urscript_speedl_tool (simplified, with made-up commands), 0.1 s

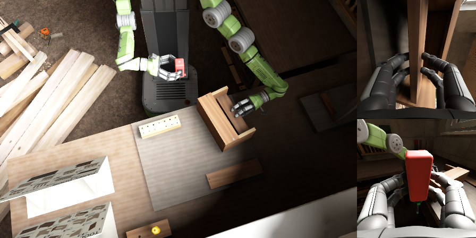R -24 1138 731, 99 16 -5, -5 0 -100, 35, tips 18 -22 144, 18 28 147, -18 28 147, -18 -22 144. L 264 1315 571, -86 28 -44, -25 -96 -12, 15, tips 18 16 146, 18 -15 146, -18 -15 146, -18 16 147. Base. Camera 2208, -2 92 38, 100 2 0

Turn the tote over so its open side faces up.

right: speedl(in_tool([0.000, 0.000, 0.000, 0.00, 0.00, 0.00]), a=5)
right: rq_move(215)
right: set_thumb([0.000, 0.000, 0.000])
right: set_index([0.000, 0.000, 0.000])
right: set_middle([0.000, 0.000, 0.000])
right: set_ring([0.000, 0.000, 0.000])
left: speedl(in_tool([0.000, 0.000, 0.000, 0.00, 0.00, 0.00]), a=5)
left: rq_move(255)
left: set_thumb([0.000, -0.079, -0.071])
left: set_index([0.000, 0.093, -0.115])
left: set_middle([0.000, 0.088, -0.116])
left: set_ring([0.000, -0.092, -0.115])
set_base([0.000, 0.000, 0.00])
